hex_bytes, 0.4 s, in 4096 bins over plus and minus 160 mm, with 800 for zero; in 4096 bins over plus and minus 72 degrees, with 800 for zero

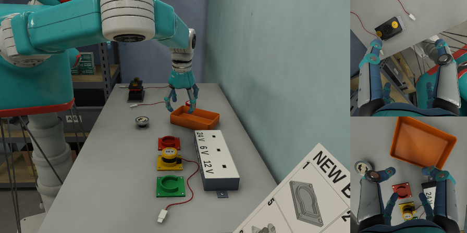R 26 333 773, 3 99 14, 56 10 -82, 73, tips 0 -43 123, 43 0 123, 0 43 123, -43 0 123. L -277 188 1053, 0 100 0, 37 0 -93, 126, tips 0 73 123, 73 0 123, 0 -73 123, -73 0 123. Base. Camera 441, 0 44 90, 100 -1 0

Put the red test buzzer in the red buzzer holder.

B4C51188F7C77964366AE800800800800800800800800800800800800800800800800800800000800800800800800800800800800800800800800800800
